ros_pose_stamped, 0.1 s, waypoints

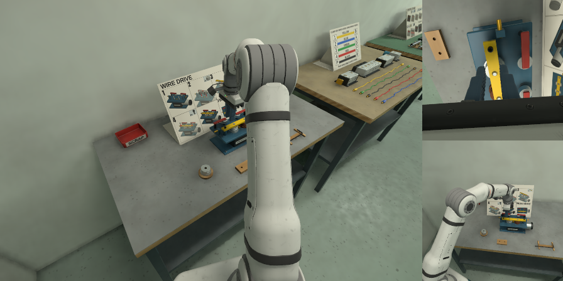R 663 -118 178, 0 0 -100, 96 28 0, 20. Base. Camera 4 130 696, 71 -18 -69, -24 -97 0
pose: {position: {x: 0.6626, y: -0.1181, z: 0.1782}, orientation: {x: 0.600, y: 0.800, z: -0.001, w: 0.001}}
gripper: {position: 0.0202}
base: {forward: 0.0000, left: 0.0000, turn_left: 0.000}

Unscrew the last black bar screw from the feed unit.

pose: {position: {x: 0.6548, y: -0.0996, z: 0.1742}, orientation: {x: 0.789, y: 0.614, z: -0.001, w: 0.002}}
